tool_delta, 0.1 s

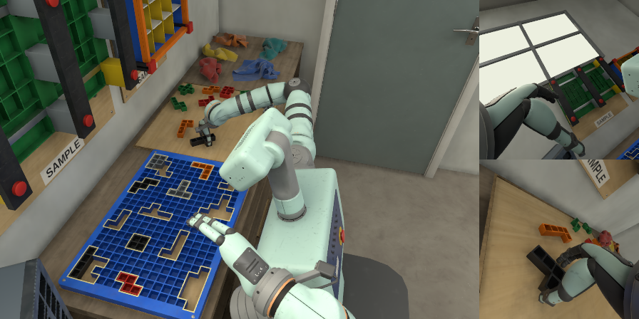R -122 920 1205, 0 100 0, -44 0 90, 59, tips 13 3 105, 18 75 106, 3 74 105. L -29 479 364, -50 58 64, 59 77 -24, 81, tips 13 10 103, 18 -89 104, 3 -90 105. Base. Camera 954, 1 65 76, 100 -2 0

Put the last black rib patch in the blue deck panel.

R500500503500500500493t500504500i500497500m500495500 L500500500 B500500500
